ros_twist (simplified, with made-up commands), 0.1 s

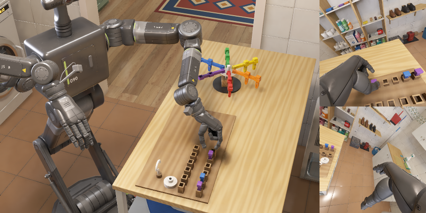R 434 -257 377, 0 0 -100, 100 0 0, 96, tips 15 -12 123, 21 106 124, 4 106 125, -13 107 122, -28 104 102. L 595 202 122, 20 -25 -95, -78 -62 0, 17, tips 15 -24 124, 15 -69 125, 6 -43 74, -10 -40 66, -21 -39 60. Base. Camera 1416 -774 1352, -58 51 -63, 68 73 -3

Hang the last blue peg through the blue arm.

right_twist: {linear: {x: 0.000, y: 0.000, z: 0.000}, angular: {x: 0.00, y: 0.00, z: 0.00}}
right_gripper: {position: 0.096}
right_thumb: {thumb_x: 0.000, thumb_y: 0.000, thumb_z: 0.000}
right_index: {index_x: 0.000, index_y: 0.000, index_z: 0.000}
right_middle: {middle_x: 0.000, middle_y: 0.000, middle_z: 0.000}
right_ring: {ring_x: 0.000, ring_y: 0.000, ring_z: 0.000}
right_little: {little_x: 0.000, little_y: 0.000, little_z: 0.000}
left_twist: {linear: {x: 0.097, y: -0.192, z: -0.009}, angular: {x: -0.04, y: -0.06, z: -0.38}}
left_gripper: {position: 0.017}
left_thumb: {thumb_x: 0.000, thumb_y: 0.000, thumb_z: 0.000}
left_index: {index_x: 0.000, index_y: 0.000, index_z: 0.000}
left_middle: {middle_x: 0.000, middle_y: 0.000, middle_z: 0.000}
left_ring: {ring_x: 0.000, ring_y: 0.000, ring_z: 0.000}
left_little: {little_x: 0.000, little_y: 0.000, little_z: 0.000}
cmd_vel: {linear: {x: 0.000, y: 0.000}, angular: {z: 0.00}}
